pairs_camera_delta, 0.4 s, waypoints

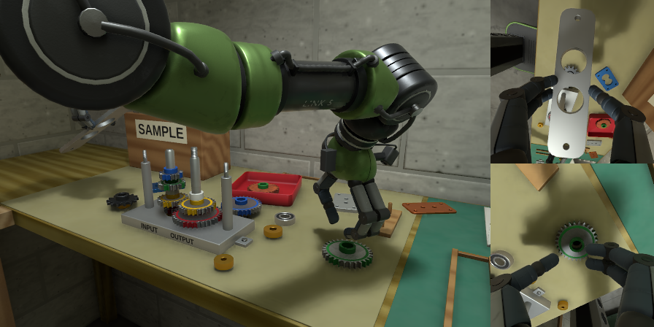R 155 104 540, 1 97 26, 40 23 -89, 35, tips 0 -27 130, 12 26 131, -12 25 131. L -310 -93 733, 4 97 22, 39 -22 89, 47, tips 0 33 145, 12 -29 146, -12 -34 146. Base. Camera 286, -2 -97 -26

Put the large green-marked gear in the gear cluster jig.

R: position x=+5 y=+25 z=+1 rotation rx=+0.4 ry=-5.8 rz=-1.6 grip=+1 thumb thumb_x=+0 thumb_y=+1 thumb_z=+0 index index_x=+0 index_y=+0 index_z=+0 middle middle_x=+0 middle_y=-1 middle_z=+0 | L: position x=+0 y=-1 z=+0 rotation rx=+0.0 ry=+0.1 rz=+0.0 grip=-15 thumb thumb_x=+0 thumb_y=-26 thumb_z=-8 index index_x=+0 index_y=+17 index_z=-5 middle middle_x=+0 middle_y=+27 middle_z=-8 | base forward=+0 left=+0 turn_left=+0.0
